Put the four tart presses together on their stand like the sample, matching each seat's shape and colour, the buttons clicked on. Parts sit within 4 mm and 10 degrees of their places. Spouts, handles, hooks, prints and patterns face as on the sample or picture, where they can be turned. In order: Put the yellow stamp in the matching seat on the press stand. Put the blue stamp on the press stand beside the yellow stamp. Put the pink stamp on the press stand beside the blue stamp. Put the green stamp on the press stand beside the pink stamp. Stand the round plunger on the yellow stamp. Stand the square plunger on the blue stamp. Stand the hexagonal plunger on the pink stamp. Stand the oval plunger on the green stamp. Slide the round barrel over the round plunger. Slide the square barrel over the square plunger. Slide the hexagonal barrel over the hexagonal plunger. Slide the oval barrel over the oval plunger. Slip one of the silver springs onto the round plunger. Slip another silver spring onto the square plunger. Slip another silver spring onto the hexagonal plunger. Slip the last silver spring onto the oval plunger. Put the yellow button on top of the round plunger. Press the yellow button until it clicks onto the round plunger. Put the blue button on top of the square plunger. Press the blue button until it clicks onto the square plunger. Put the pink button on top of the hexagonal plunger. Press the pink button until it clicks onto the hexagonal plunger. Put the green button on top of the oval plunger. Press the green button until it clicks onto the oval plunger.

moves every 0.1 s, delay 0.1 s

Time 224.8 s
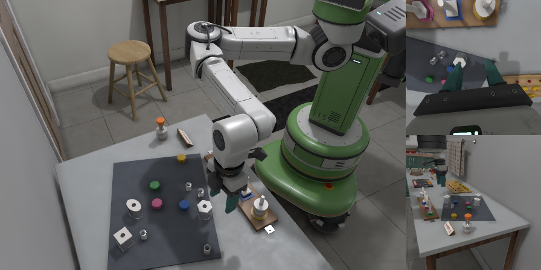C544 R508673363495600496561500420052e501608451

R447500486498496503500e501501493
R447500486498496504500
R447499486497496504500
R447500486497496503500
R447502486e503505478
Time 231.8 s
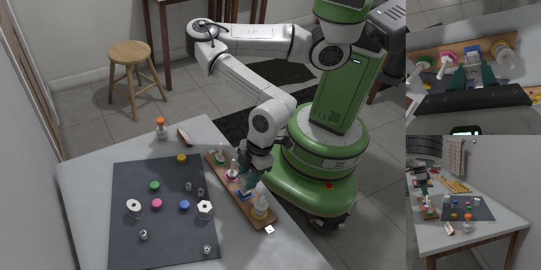C544 R533685387487599493547500412035e501614466

R501515501
R500510500
R500506500
hold
hold
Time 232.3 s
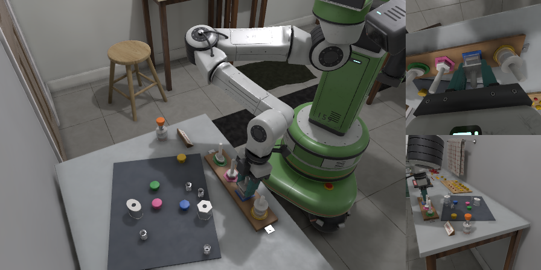C544 R533691387486599493547500412035e501618466

hold
R500499500500500500513
hold
hold
hold
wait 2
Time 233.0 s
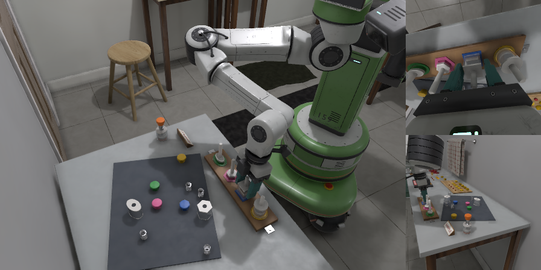C544 R533691387487599493547500412048e501617466

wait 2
R500492500500500500506
R500483500
R500469500
R498460499500499499500e501469504
R484464491501495498500
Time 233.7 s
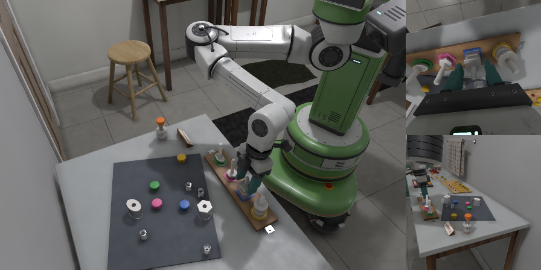C544 R533681387487599493547500412050e501609467

R468476482502490496500
R458489476503487495500
R454497475504486496500
R455506476504486496500e499504481
R460513478503487496500e499508480
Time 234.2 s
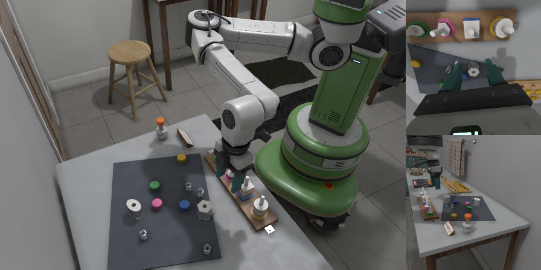C544 R514673377495600496564500423054e501606462

R472521485503488497500e499513482
R485525492502491498500e500515487
R494521497501495500500
R498514499
R500506500
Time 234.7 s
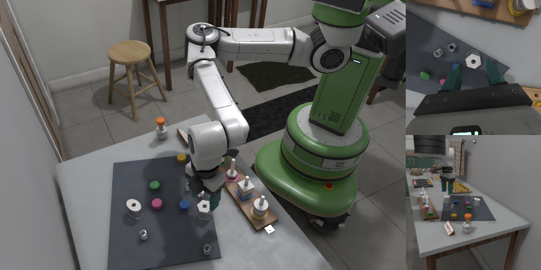C544 R503683372500600500575500434054e501611457

hold
R500500500500500500500
hold
hold
hold
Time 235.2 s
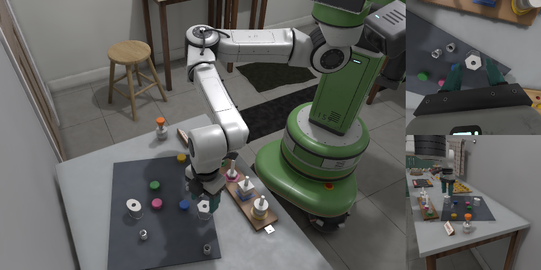C544 R503685371500600500575500434054e501612457

R500505501
R500510501
R500516500
R500518500
R500516500
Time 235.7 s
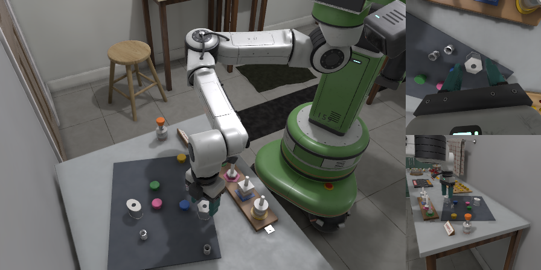C544 R503691371500600500575500434054e500616456

R500510500500500500479
R501505500
R501502500
hold
hold
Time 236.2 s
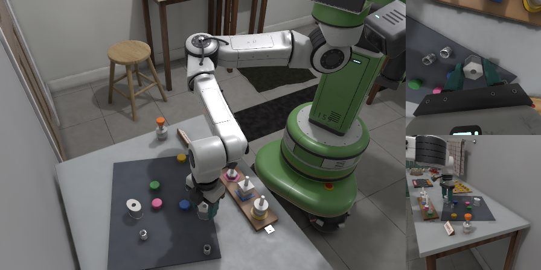C544 R503694371500600500575500434037e501618456

hold
hold
R500500500500500500494
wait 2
R500493500
R500485500
R501472502500499500500
R502463504500497500500e500475506
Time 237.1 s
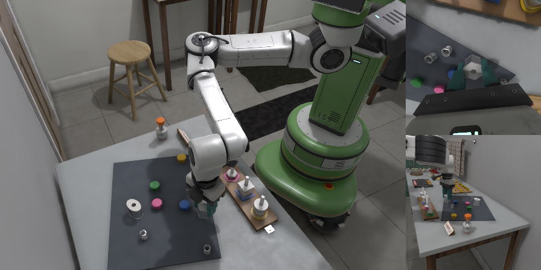C544 R503691371500600500575500434037e500617456

R505455508500496500500e501469510
R509454513500496500500e503468513
R515459523501496500500
R520465532501496500500
R525479539500496499500
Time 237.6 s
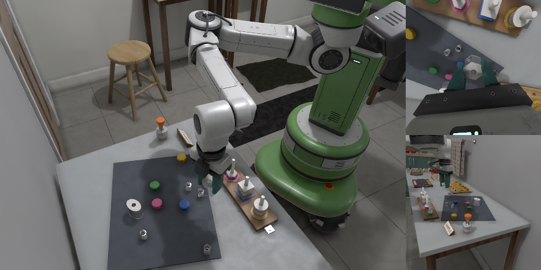C544 R508667379499600500580501440037e502600467

R527492542500496499500
R527499541500496499500e507495537
R525503538501496499500e507497533
R520507531e506501526
R515511522500498500500e505504519
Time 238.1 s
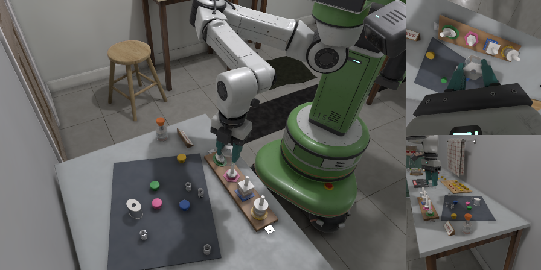C544 R522664400500600500584500446037e506598485

R508511512e502507511
R503509504e500506503
R500506500e499504499
hold
hold
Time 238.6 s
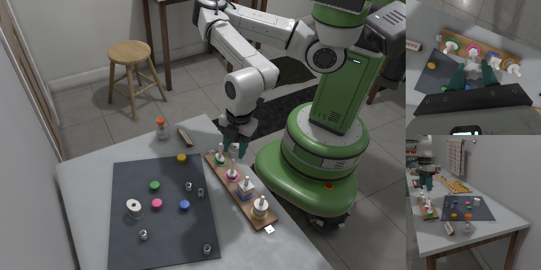C544 R525669404500600500585500447037e506601488

hold
R500506500
R500513500
R500519500
R500521500
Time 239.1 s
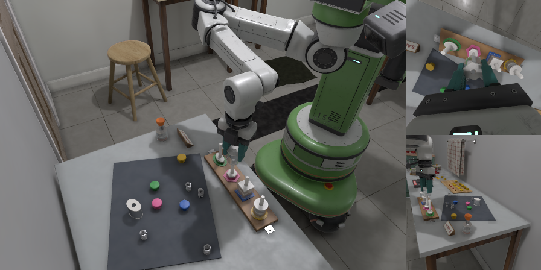C544 R525674404500600500585500447037e505604488

R500522500
R500523500
R500522500
R501521500
R501518500e499509498
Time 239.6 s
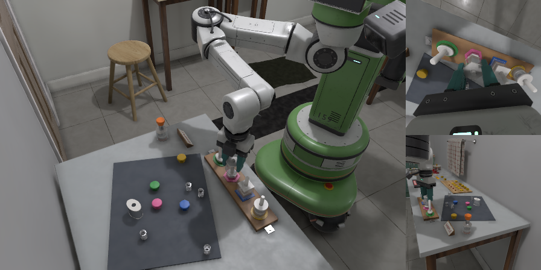C544 R524685404500600500585500447037e505612487

R500515500
R500510500
R500506500
hold
hold
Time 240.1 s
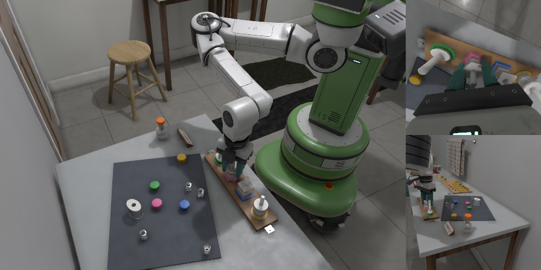C544 R525691404500600500585500447037e504616486

hold
R500500500500500500513
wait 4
R500499500
hold
hold
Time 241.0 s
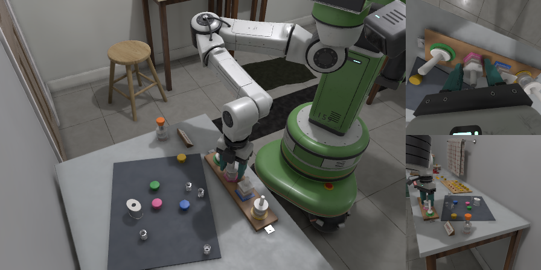C544 R525691404500600500585500447050e504616486

hold
R500493500
R500483500
R500469501
R498461500500499500500
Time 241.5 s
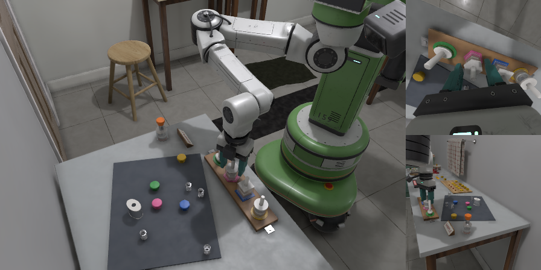C544 R524684404500600500585500447050e505611487

R489467495500493500500
R478479489500487500500
R471489486501483500500
R468495486501482500500e497498489
R467498485500481500500e497499488
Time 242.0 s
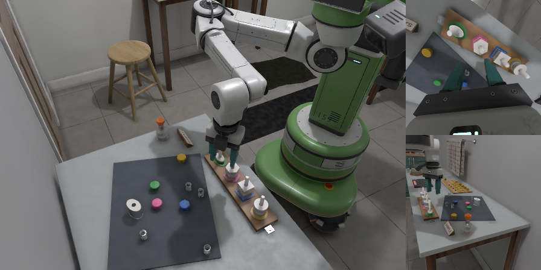C544 R515673400500600500594500465050e505605485

R466498485500481500500e497500489
R467499484500481500500e496504486
R467499484500482500500e496505485
R467500485500482501500e497502485
R467500485500481501500
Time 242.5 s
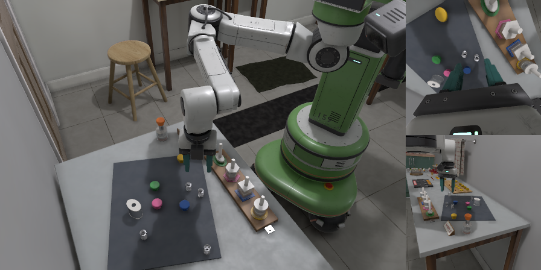C544 R497673392501600500600499499050e503606478

R466499485499481500500
R466499485499482500500
R467500485500482501500
R467500484500481501500
R467501485500481501500e499502477
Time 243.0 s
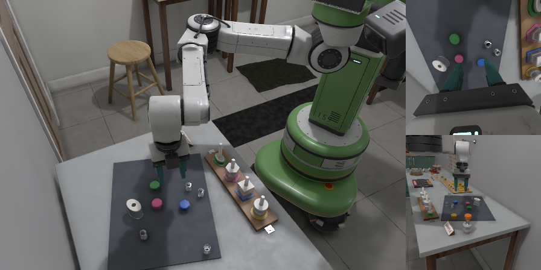C544 R477673383500600500593499536050e501610465

R467503485500481501500e500502476
R467504485500481501500e500505473
R468506485500482500500e501509471
R470510486499482500500e502508472
R473514487499483501500e503510474
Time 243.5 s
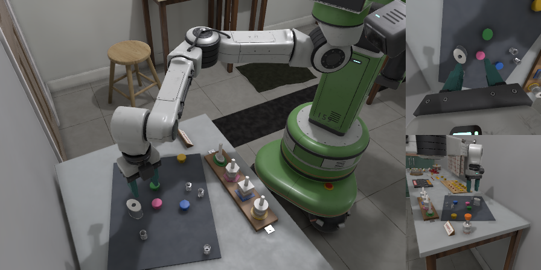C544 R459676375501600500576499565050e501612450

R481515491500486501500
R489516495500489501500
R495515498500493501500
R498511500
R500506499
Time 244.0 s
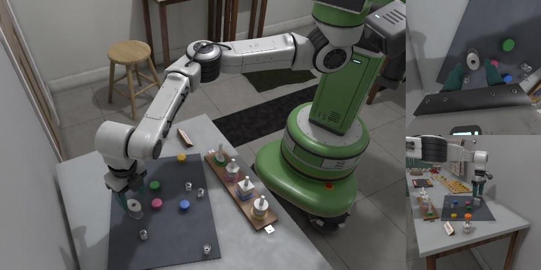C544 R453684373500600500563500577050e502618443

R500502500
hold
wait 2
R500505500500501500500
R501511499
R501516499
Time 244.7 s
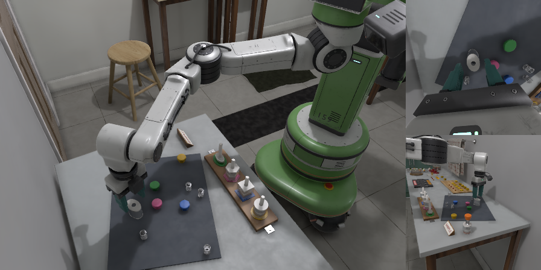C544 R453686372500600500564500577050e502620443

R500518500
R500516500
R500510500500501500478
R500505500
R500502500500500500500
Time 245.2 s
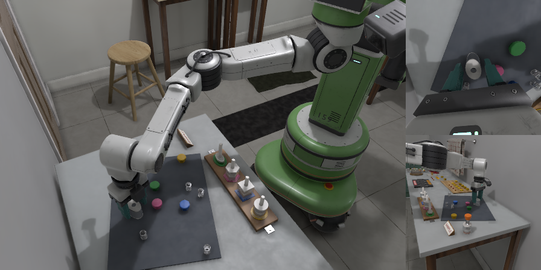C544 R453693372500600500565500576050e502624442

hold
hold
R500500500500500500494
hold
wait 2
R500493501
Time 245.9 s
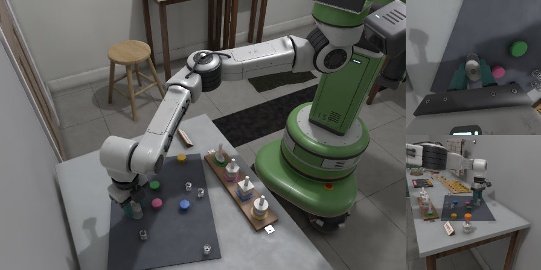C544 R453694372500600500565500576031e502624442

R501484501500501500500e499488504
R503471502500503500500e498479507
R506461504500504500500
R512455510500505500500
R519456516500506500500
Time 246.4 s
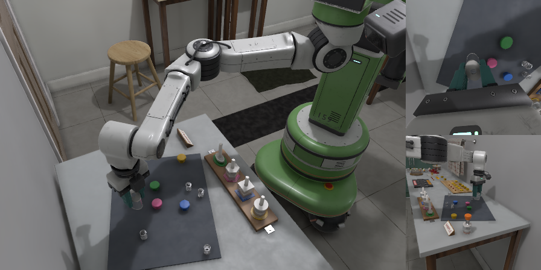C544 R455680374499600500568500573031e502617445

R528463522500506499500e498477537
R534471527500506499500e500478542
R539480531500506499500e502484545
R541488532500506499500e504488544
R542494533500506499500e506491543
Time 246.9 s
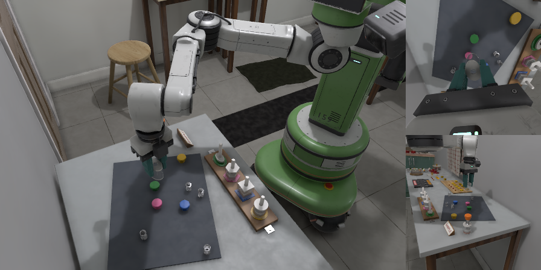C544 R474664388499600500576501565031e502604470

R543498533500506499500e508493542
R543500533500506499500e509495538
R543501533501506499500e511494538
R543501534501506499500
R542501533500506499500
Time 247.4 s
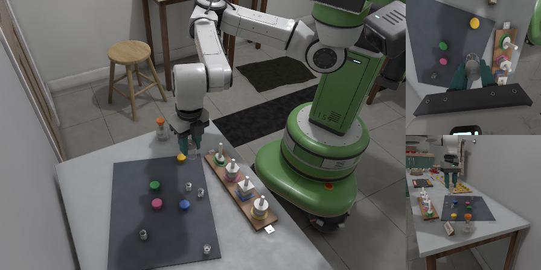C544 R497664406499600500583501556031e507601491

R540502531500506499500
R538504529500505499500e514497529
R531507524500504499500
R523509518500504499500
R513510509
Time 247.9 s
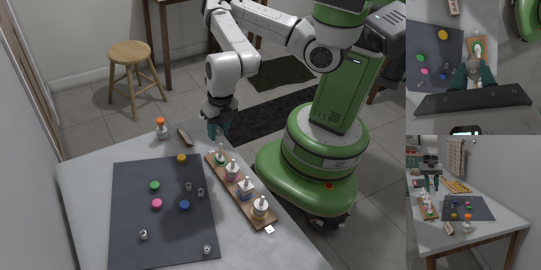C544 R514666419500600500587500548031e513600504

R505509503
R500506500
hold
R500500500
hold
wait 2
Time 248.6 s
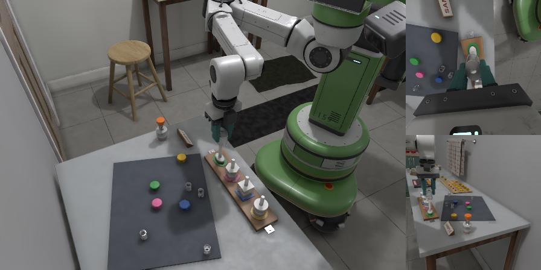C544 R516669420500600500588500547031e514603506

R500506500
R500513501
R500519500
R500521500
R500522500
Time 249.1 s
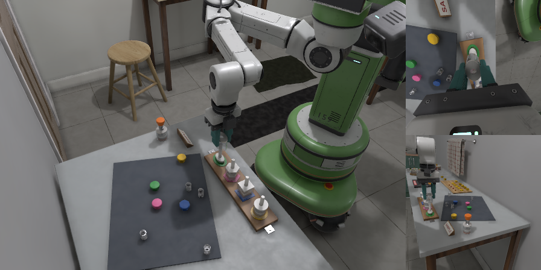C544 R516677420500600500588500547031e513608506

R500522500e498514499
R500522500e499512498
R501522500
R501519500
R500513500
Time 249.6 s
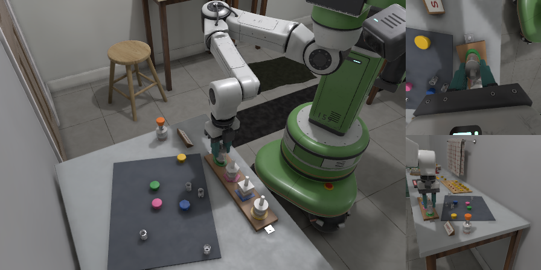C544 R516688420500600500588500547031e512615505

R500510500
R500506500
R500503500
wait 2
R500500500500500500513
hold
R500499500
hold
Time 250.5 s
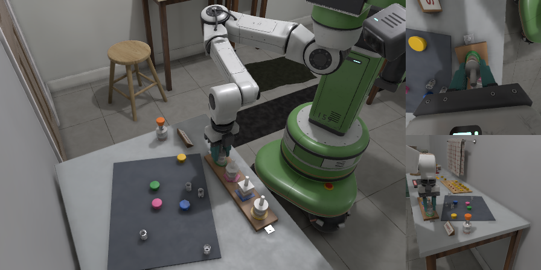C544 R516691420500600500588500547031e512618505

hold
hold
hold
hold
R500493500
R500485500
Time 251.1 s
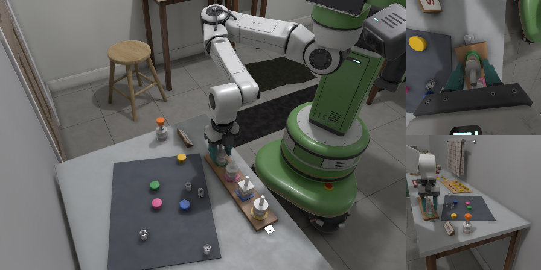C544 R516690420500600500588500547044e512617505

R501472500
R500463499500501500489
R497466493500506500500
R493476486500512500500
R490487479500516500500
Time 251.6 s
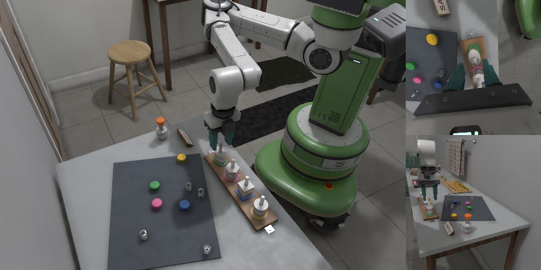C544 R515675417500600500592500539033e512607503

R489494476500517500500e489494474
R488497474500518500500e489495473
R488498474500518500500e490497474
R488500474500518500500e491499475
R488501474500518500500
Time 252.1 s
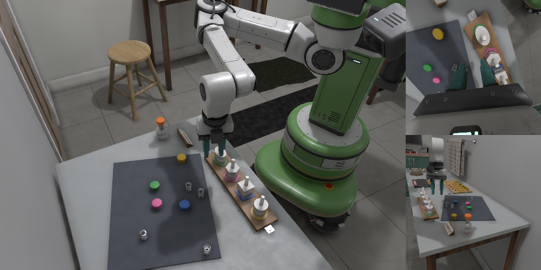C544 R509673405500600500599500511033e507605492

R488503474500518500500
R488506475500517500500
R489510477500517500500
R490514479499518501500
R493519483499517501500
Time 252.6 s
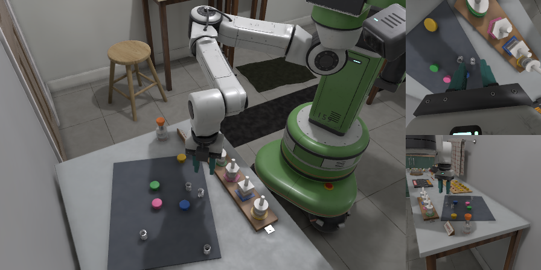C544 R502677391500600500597500474033e502609476

R495521488500515500500e497511487
R497519494500513500500e498510491
R498516498500510500500e499509496
R500513500500505500500e500507500
R501510500
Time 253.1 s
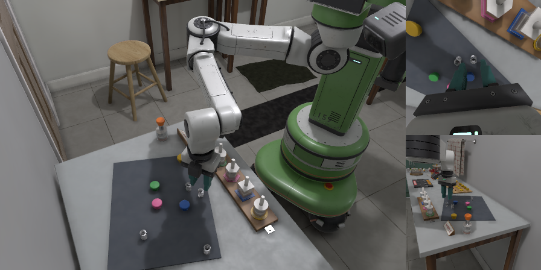C544 R500687387500600500589500455033e501614472

R501505500
hold
R500501500
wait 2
R500504500
R500509501
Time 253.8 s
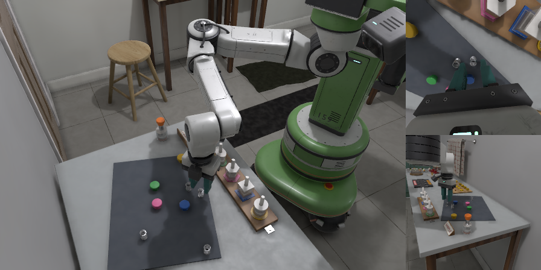C544 R500689387500600500589500455033e501615472

R500514500
R500515500
R500513500
R500508500499500500480
R500504500
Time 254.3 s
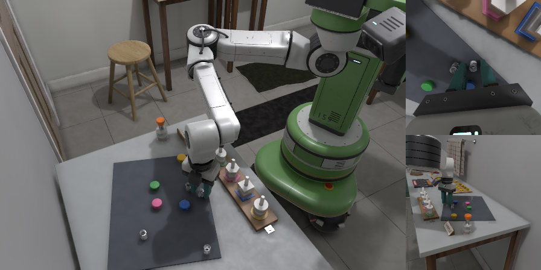C544 R500696387500600500589500455033e501620472

R500502501
hold
R500500500
hold
hold
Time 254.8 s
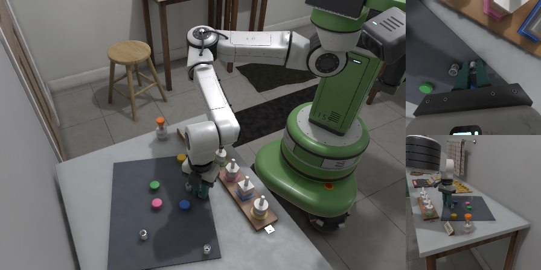C544 R500697388500600500589500455017e501620472

hold
R500500500500500500494
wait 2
R500493500500501500500
R501484500500502500500
R503470500500504500500e500479500
R505459498500505500500e501473498
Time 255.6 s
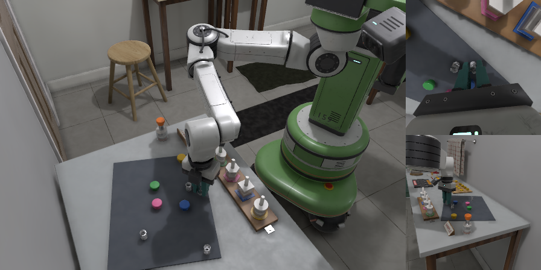C544 R501690387500600500588500452017e501616473

R512453495500507500500e502470497
R521454493501508500500
R531458488501508500500
R541471484500507499500
R547484482500507500500e501485475
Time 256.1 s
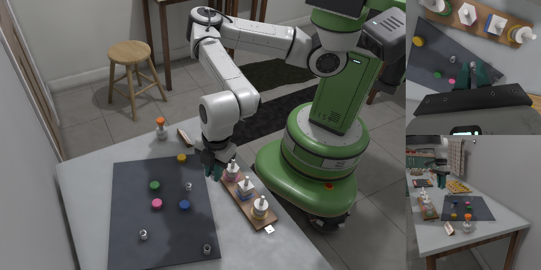C544 R514668382500600500581500441017e502603467

R550493481500508500500e502487470
R550499481500508499500e502493467
R546502483500507499500e502497468
R537506486500506500500
R528510490500505500500
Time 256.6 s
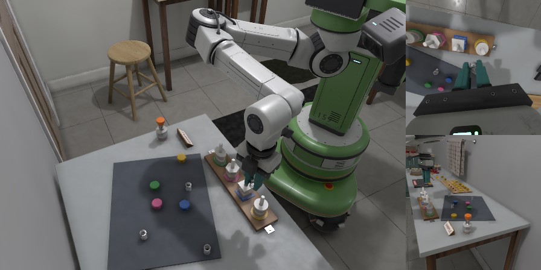C544 R538668373500600500572501430017e503599450

R515510494
R505509498
R500506500
R500503500
hold
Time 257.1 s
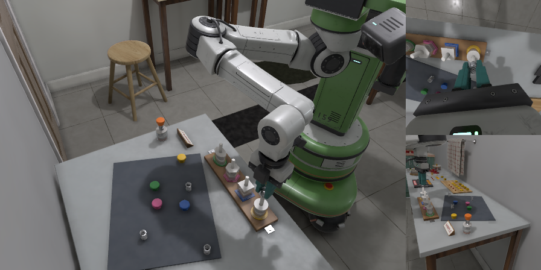C544 R542672371500600500570500429017e503601447

hold
hold
R500504500
R500508500
R500512500
R500513500
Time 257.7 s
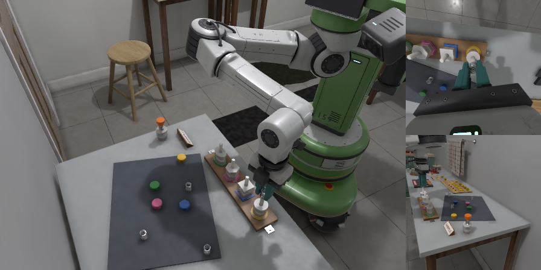C544 R542675371500600500570500429017e503603446

R500514500
R500514500
R500513500
R500511500
R500508500e500502500
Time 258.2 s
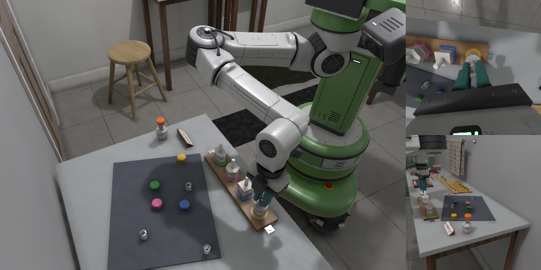C544 R542682371500600500570500429017e502608446

R500505500e500499500
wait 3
R500499500500500500512
hold
hold
R500499500
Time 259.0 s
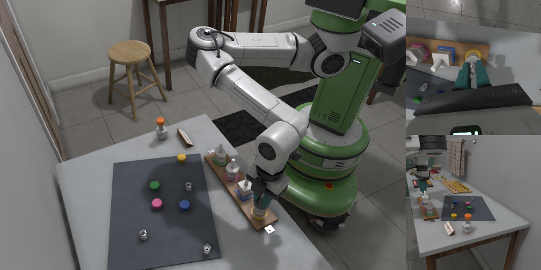C544 R542683371500600500570500429017e502608446

hold
hold
hold
hold
R500493500500500500504
R500485501
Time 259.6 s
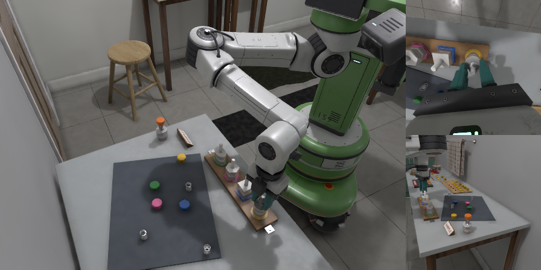C544 R542683371500600500570500429029e502608446

R496475502
R490469505
R474475511500501500500
R459487517500502500500e498492534
R452496520500502500500e498497537
